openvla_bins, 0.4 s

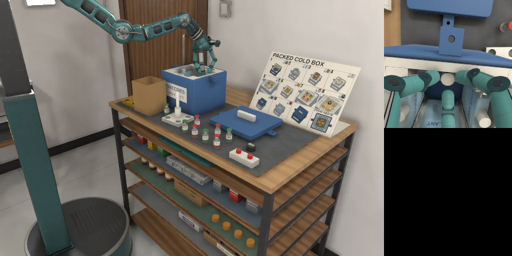R 58 -262 1398, 12 94 32, -94 21 -26, 27, tips 0 -22 152, 18 11 152, -18 11 152. Base. Camera 1438, 0 -90 -44

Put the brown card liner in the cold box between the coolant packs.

112 102 112 131 109 116 50 128 129 128 128 129 128 127 129 128 128 128 128
